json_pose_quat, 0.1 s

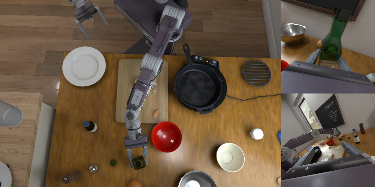R 377 -44 280, 20 98 -7, 95 -21 -21, 110. L 673 592 120, 51 74 -43, 82 -57 0, 64. Camera 635 552 1224, -19 -19 -96, -73 69 1
{"right": {"position": [0.377, -0.044, 0.280], "rotation": [0.485, -0.613, -0.399, -0.479], "gripper": 0.110}, "left": {"position": [0.673, 0.592, 0.120], "rotation": [0.249, -0.749, -0.392, -0.472], "gripper": 0.064}}

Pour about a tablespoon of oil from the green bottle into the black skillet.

{"right": {"position": [0.377, -0.044, 0.281], "rotation": [0.485, -0.613, -0.400, -0.480]}, "left": {"position": [0.668, 0.600, 0.146], "rotation": [0.259, -0.741, -0.400, -0.473], "gripper": 0.054}}
